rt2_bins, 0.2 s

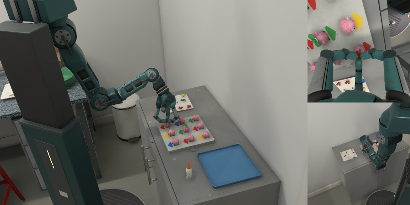R 276 -325 42, -6 0 -100, 18 98 -1, 10, tips 0 -14 136, 12 7 136, -12 7 136. Base. Camera -816 -923 943, 72 44 -53, 46 -88 -11

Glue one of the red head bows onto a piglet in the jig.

0 128 128 128 128 128 128 238 128 128 128 129 129 128 126 129 128 128 128 128
